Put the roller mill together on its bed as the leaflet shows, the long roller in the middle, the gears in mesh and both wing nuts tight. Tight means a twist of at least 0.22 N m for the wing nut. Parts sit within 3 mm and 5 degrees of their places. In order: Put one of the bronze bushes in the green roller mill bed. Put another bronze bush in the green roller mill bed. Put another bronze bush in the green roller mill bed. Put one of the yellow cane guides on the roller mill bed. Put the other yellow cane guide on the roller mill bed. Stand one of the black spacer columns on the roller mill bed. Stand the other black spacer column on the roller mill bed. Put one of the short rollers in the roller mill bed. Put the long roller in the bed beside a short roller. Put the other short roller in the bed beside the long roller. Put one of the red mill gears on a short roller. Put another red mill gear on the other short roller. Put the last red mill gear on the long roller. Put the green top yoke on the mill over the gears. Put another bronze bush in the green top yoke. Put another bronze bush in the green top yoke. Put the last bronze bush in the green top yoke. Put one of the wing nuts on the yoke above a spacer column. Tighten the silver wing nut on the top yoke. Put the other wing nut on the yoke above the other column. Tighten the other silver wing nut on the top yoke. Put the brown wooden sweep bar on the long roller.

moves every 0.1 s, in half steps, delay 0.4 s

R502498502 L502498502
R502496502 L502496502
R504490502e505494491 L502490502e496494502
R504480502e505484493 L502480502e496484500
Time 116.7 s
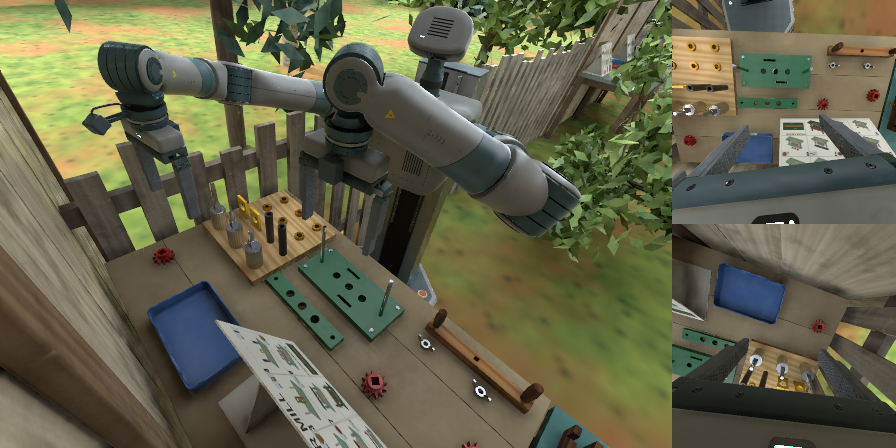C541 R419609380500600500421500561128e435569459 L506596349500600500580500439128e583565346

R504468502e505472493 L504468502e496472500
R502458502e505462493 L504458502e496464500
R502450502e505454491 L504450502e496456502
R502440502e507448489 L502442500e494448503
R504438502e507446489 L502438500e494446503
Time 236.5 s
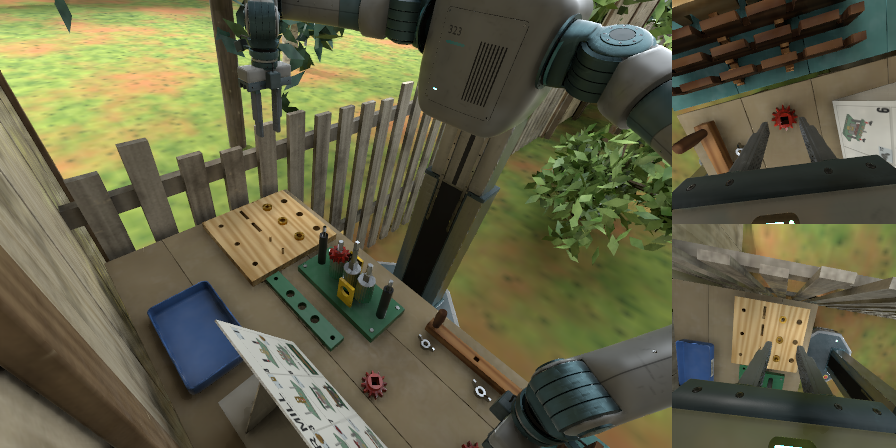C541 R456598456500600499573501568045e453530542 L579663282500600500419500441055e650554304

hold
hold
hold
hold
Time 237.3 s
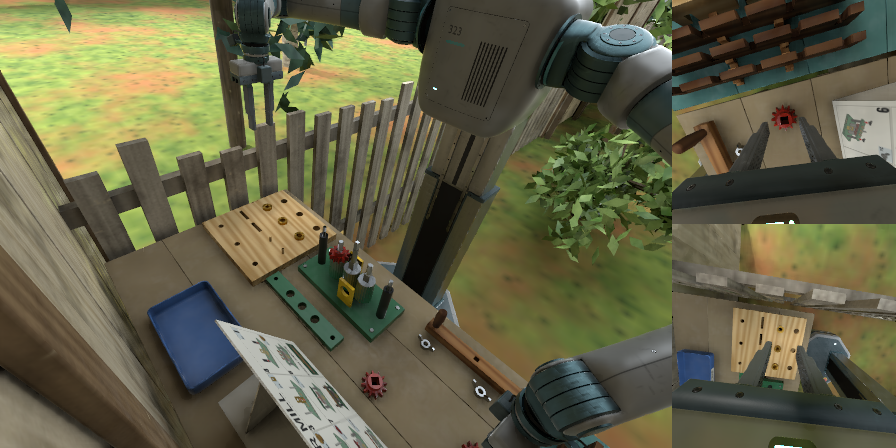C541 R452599461500600500573500568045e455530546 L579663282500600500419500441055e650554304

hold
L502518500
L502538498
L502544498
R502498500 L500536500
L500520500498500500500
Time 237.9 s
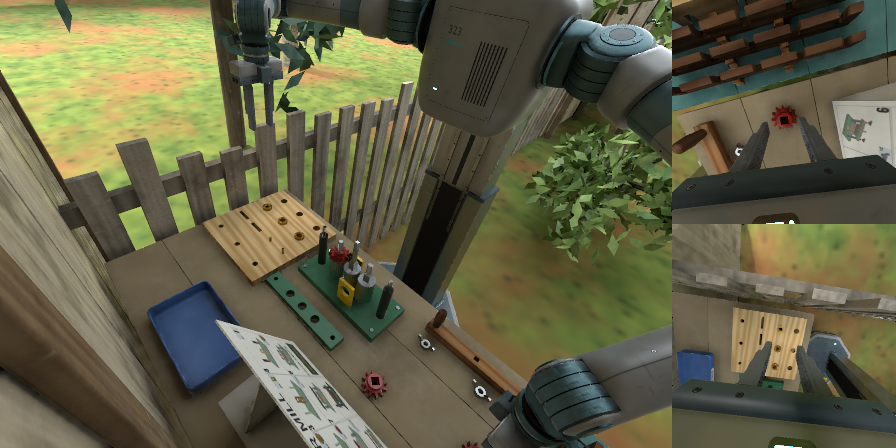C541 R452599461500600500573500568045e455530546 L579663282500600500419500441055e650554304

hold
hold
L502498502500500500460
L502498502500500500460
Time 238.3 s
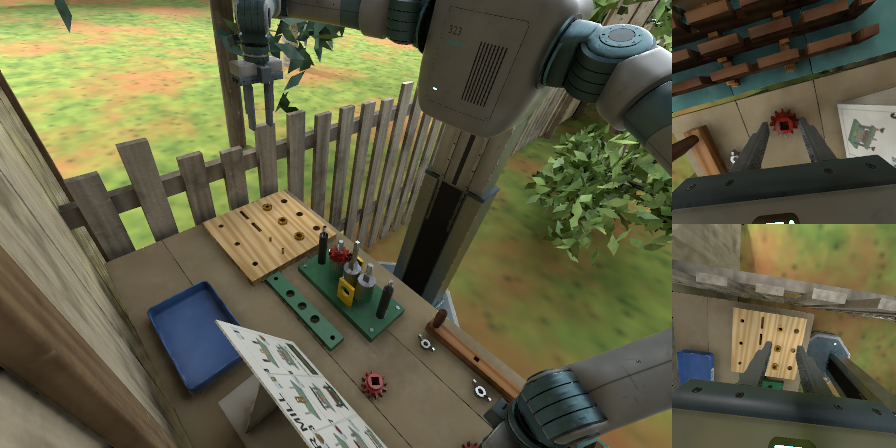C541 R452599460500600500573500568045e455530546 L579671282500600500419500441055e647558305

L502498500500500500463
hold
L500494502
L495474507500498500500
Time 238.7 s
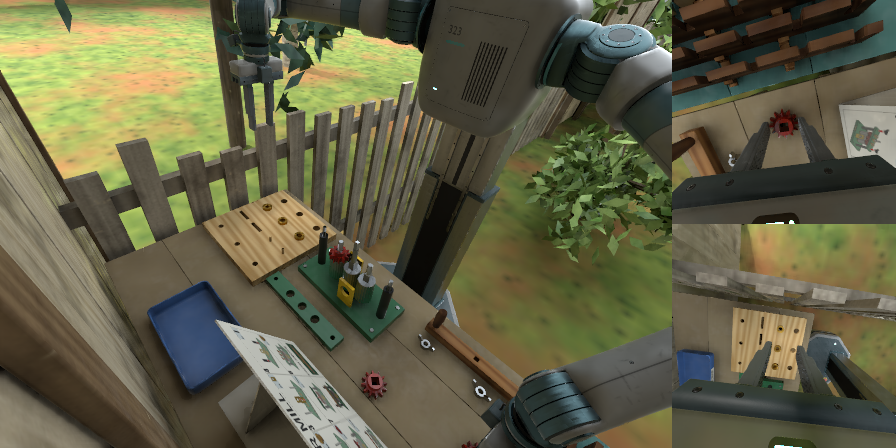C541 R452599461500600500573500568045e455530546 L579671282500600500419500441037e647558305

L485448520500496500500
L464434548500494500500
L445434576500490500500e481482492
L428438594500488500500e461486489
Re498494496 L424440598500486500500e451490490
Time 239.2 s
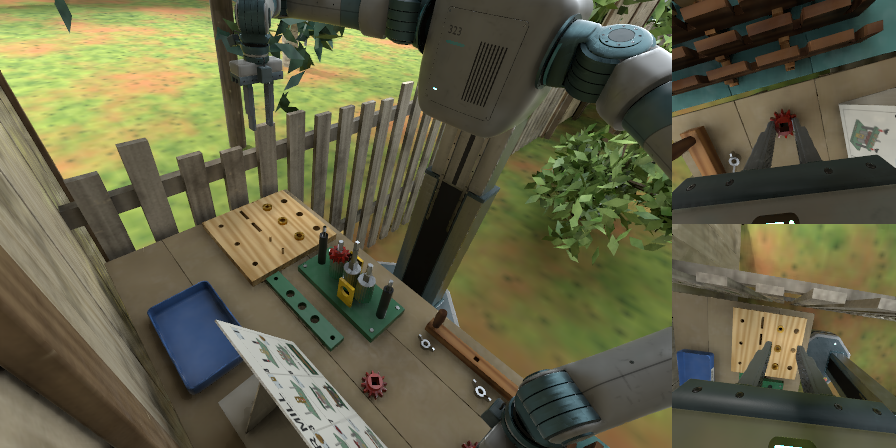C541 R452599460500600500573500568045e455530546 L578669282500600500419500441031e648556304

L424440598502486500500e445494491
L424442598502488500500e438496493
L426442598502488500500
L426442598500488500500
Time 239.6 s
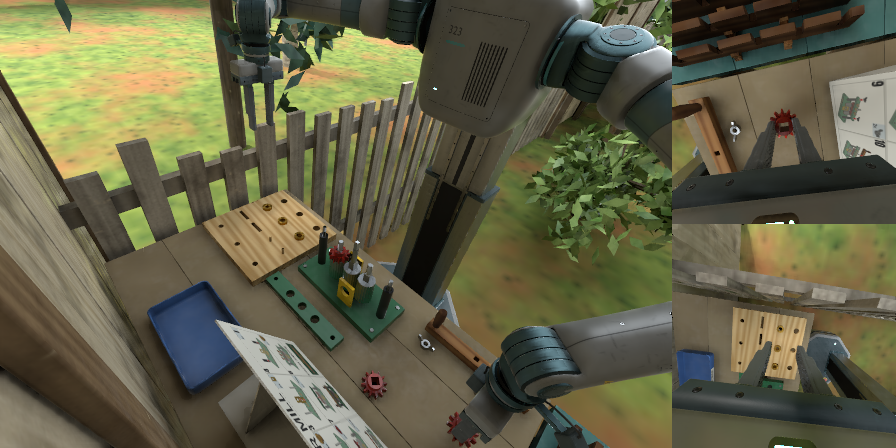C541 R452599461500600500573500568045e455530546 L570659293500600499423499437031e646554303

L426440600500486500500
L427442602500486500500
L431440603502486500500e411494503
L435442603502488500500e407490507
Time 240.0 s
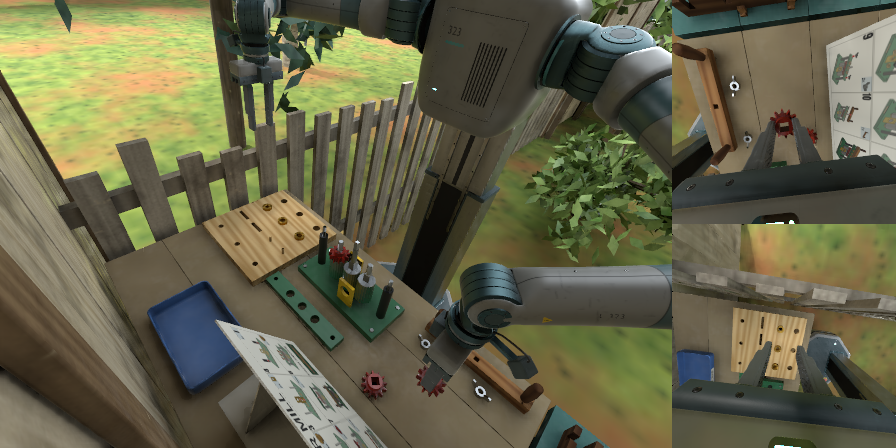C541 R452599460500600500573500568045e455529546 L554647313500600499429500430031e633553302

L443442608502488500500
L449442611500488500500
L462442616500486500500
L472446618500488500500
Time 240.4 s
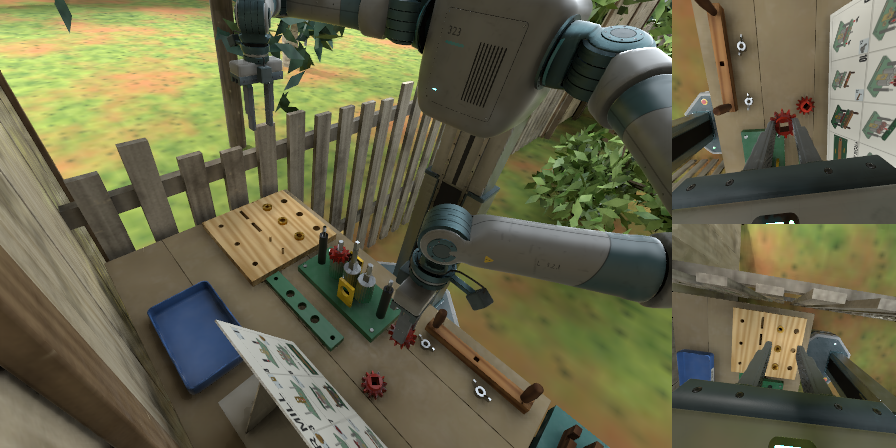C541 R452599461500600500573500568045e455529546 L542638329500600499435499424031e621553302

L485468613502490500500
L490492600502492500500
L496520566502494500500
L500532530
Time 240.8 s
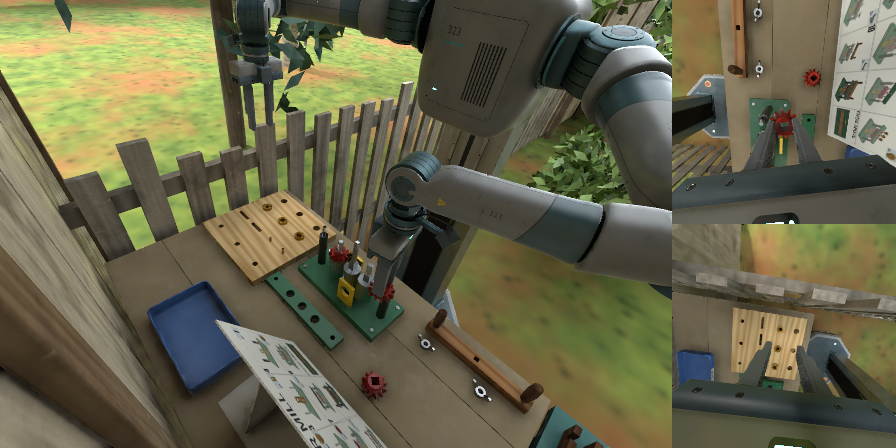C541 R452599461500600500573500568045e455529546 L532627351500600499442499419031e600551306

L503526508
L504512500
hold
hold
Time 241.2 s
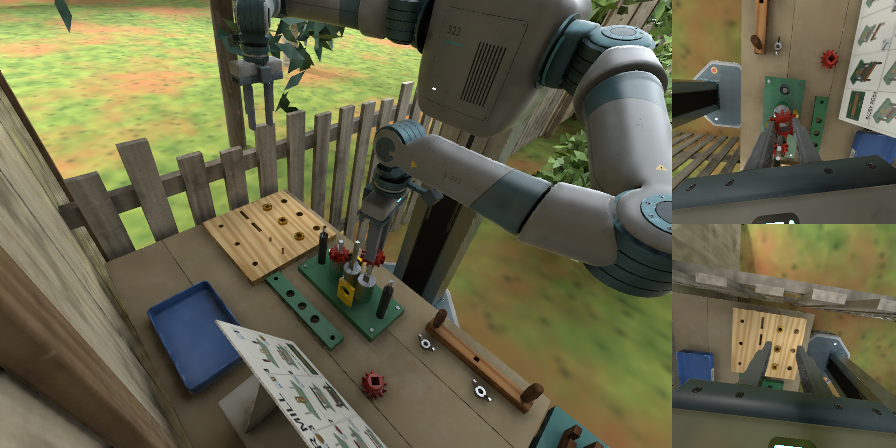C541 R452599461500600500573500568045e455529546 L530626367500600499446500416031e592554309

hold
hold
hold
L504498498
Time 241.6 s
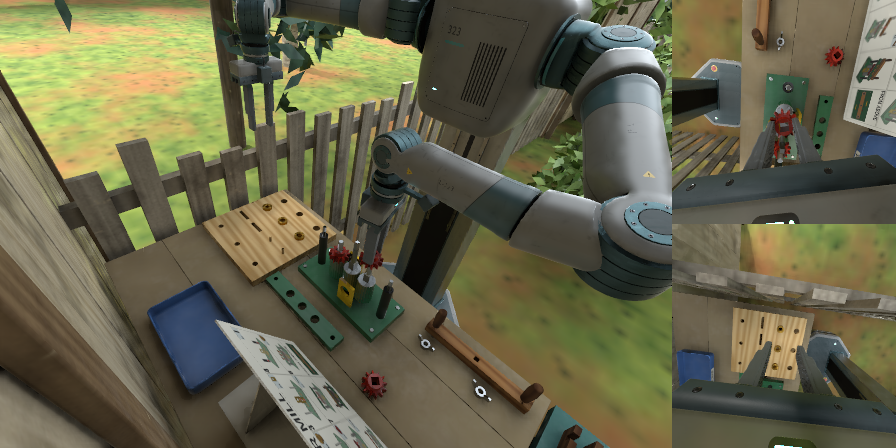C541 R452599461500600500573500568045e455529546 L530629368500600500446500416031e592557310

L504498497
L504498498
hold
hold
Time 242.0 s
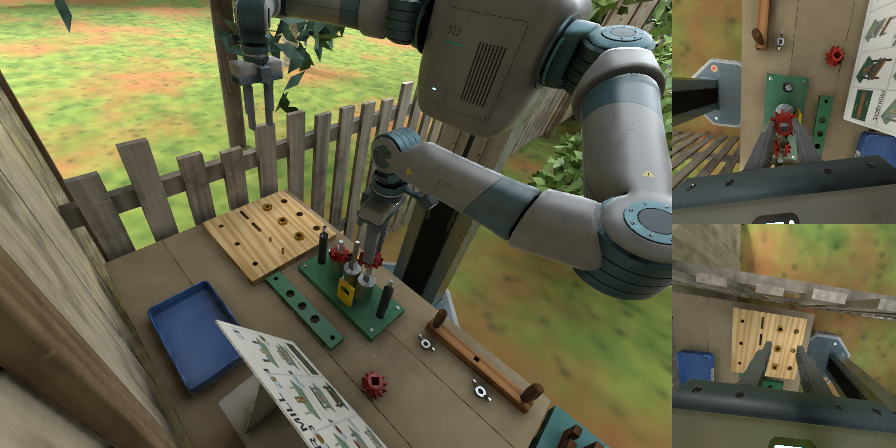C541 R452599461500600500573500568045e455529546 L530629368500600500446500416031e592557310

L504502498
L504508498
L504516498
L502520498
L502522498
L504522500
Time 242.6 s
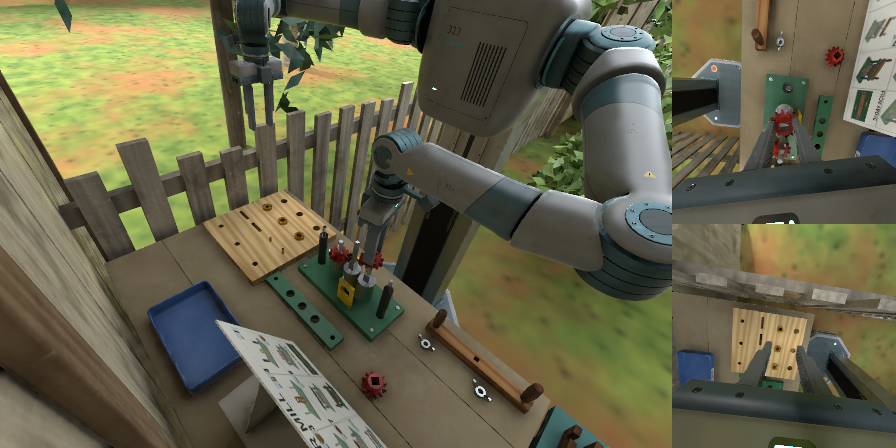C541 R452599461500600500573500568045e455529546 L530630367500600500446500416031e592557310

L504522500
L504522500
L502524500e498508504
L502526500
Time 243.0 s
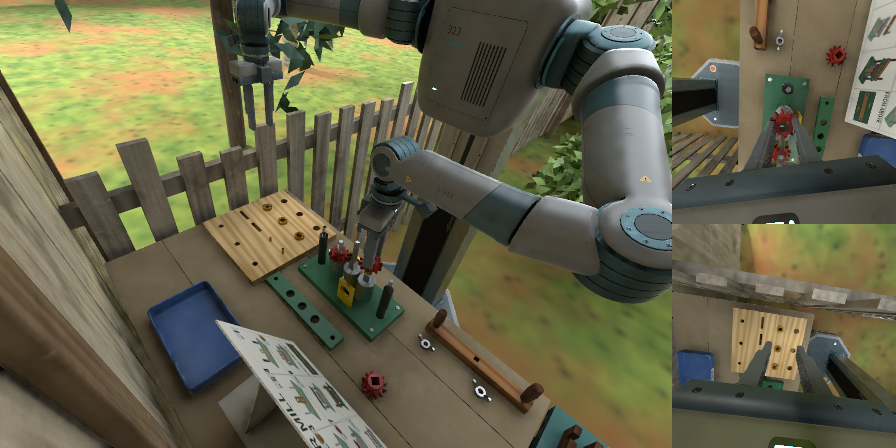C541 R452599461500600500573500568045e455529546 L530634367500600500446500416031e593559310

L502528500
L504530500
L504530500
L504526500
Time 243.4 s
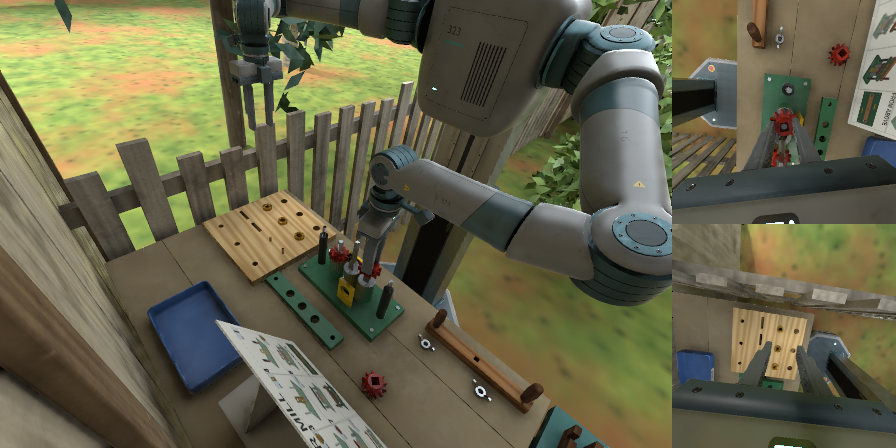C541 R452599461500600500573500568045e455529546 L530639367500600500446500416031e593561311

L502516500
L502506500
hold
hold
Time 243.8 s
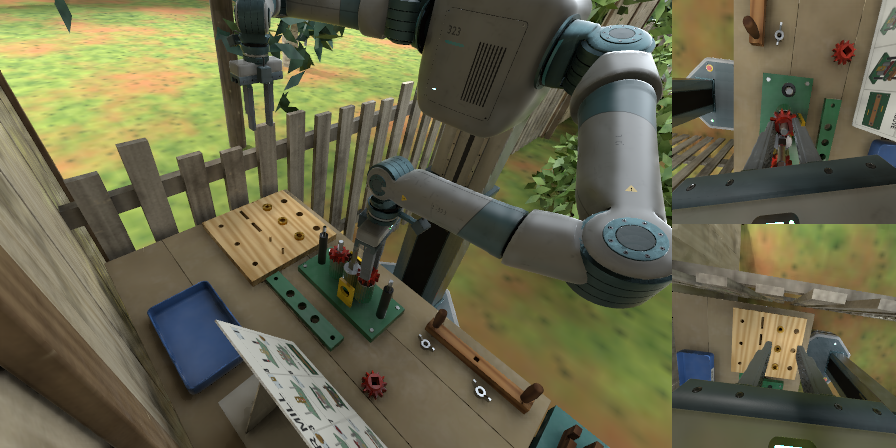C541 R452599461500600500573500568045e455529546 L530644367500600500446500416031e593565312

L502498500
hold
hold
hold
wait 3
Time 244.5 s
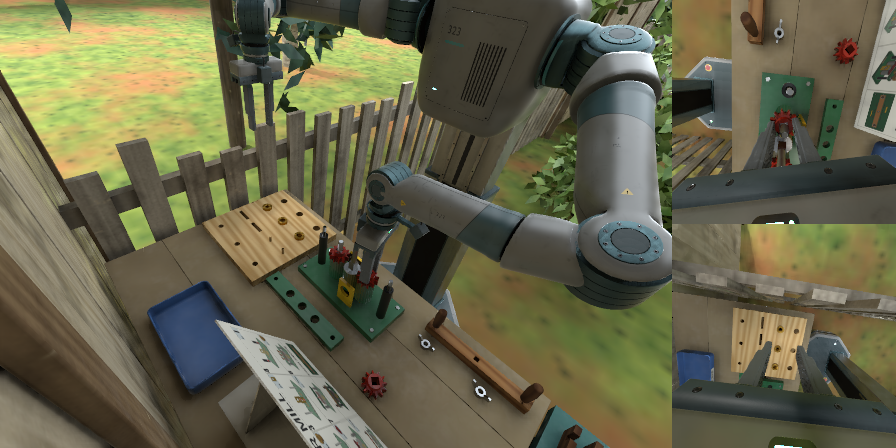C541 R452599461500600500573500568045e455529546 L530646367500600500446500416031e593565312

hold
L504498500500500500514
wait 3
L502494498
L502472500
L500446498500500500510
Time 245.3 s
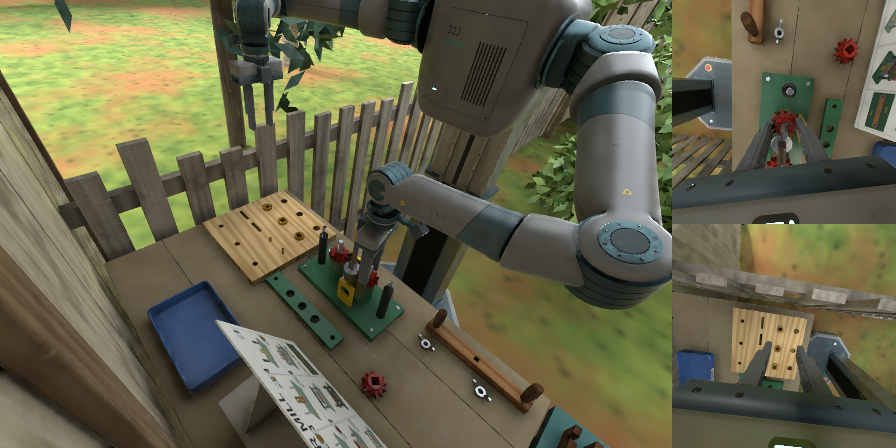C541 R452599461500600500573500568045e455529546 L530646367500600500446500416045e593565312

L495418491500502500500
L486414478500508500500
L475444455500520500500
L467490436500532500500
L471524420500540500500
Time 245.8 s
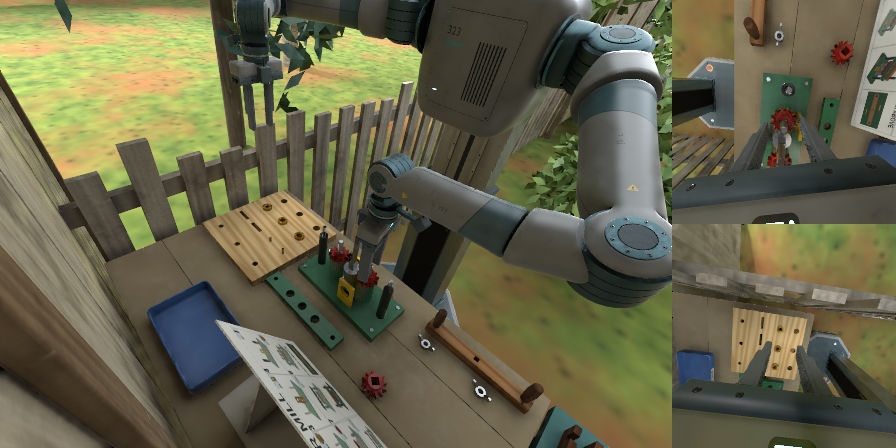C541 R452599461500600500573500568045e455529546 L530640367500600500446500416055e593563312

L484536415500542500500
L500540413500544502500
L512542415500544502500
L520542416498544502500
